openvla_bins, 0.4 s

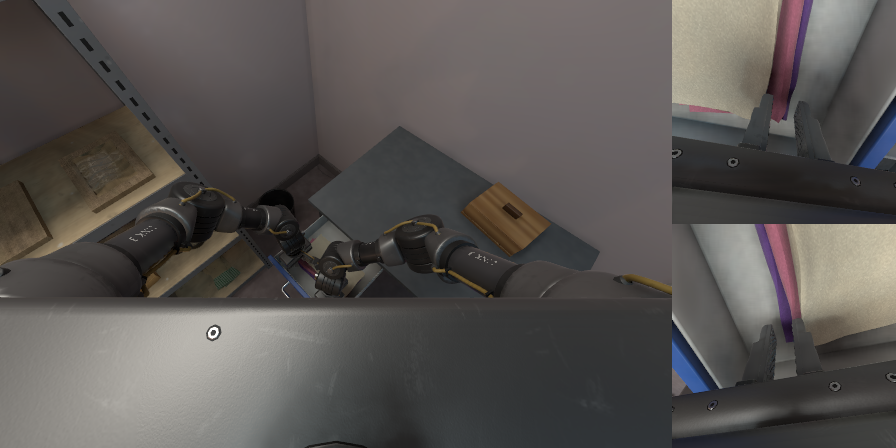R -14 255 866, 0 45 89, 71 -63 32, 19. L -140 142 923, 0 45 89, -71 63 -32, 24. Base. Head 0 63. Camera 1619, 0 -45 -89

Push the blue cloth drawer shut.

130 117 109 128 128 128 73 130 116 109 128 128 128 73 128 128 128 128 128
